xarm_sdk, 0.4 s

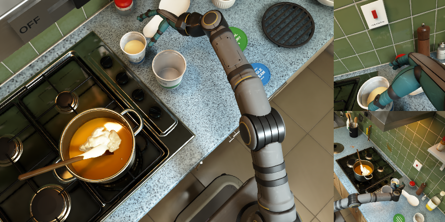R 702 -129 138, 31 80 -51, 92 -39 -6, 81, tips 13 -10 103, 18 89 104, 3 90 105. Camera 263 188 1018, 23 -21 -95, -68 -73 0
arm.set_servo_cartesian([701.8, -129.0, 137.7, -173.1, -59.1, 60.8])
arm.set_gripper_position(850)
arm.move_thumb(12.6, -10.4, 103.3)
arm.move_index(17.8, 89.0, 104.3)
arm.move_middle(3.4, 89.6, 105.3)

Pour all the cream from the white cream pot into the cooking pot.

arm.set_servo_cartesian([699.8, -110.1, 114.9, -173.0, -58.6, 61.2])
arm.move_thumb(12.6, -10.3, 103.3)
